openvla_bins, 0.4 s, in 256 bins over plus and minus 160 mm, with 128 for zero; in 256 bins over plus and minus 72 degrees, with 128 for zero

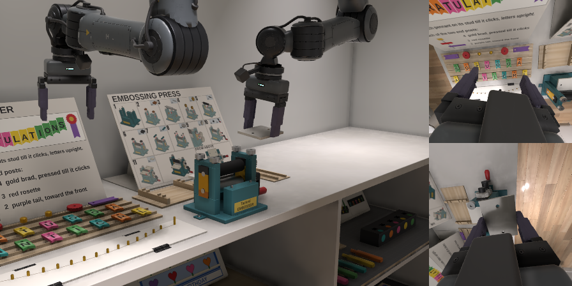R 115 -36 1195, -10 96 28, 77 25 -58, 67. L -338 -67 1129, -8 96 27, 88 -6 46, 94. Base. Camera 413, 1 -98 -20

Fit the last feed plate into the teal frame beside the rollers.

114 133 105 131 135 133 154 128 128 128 128 128 128 255 128 128 128
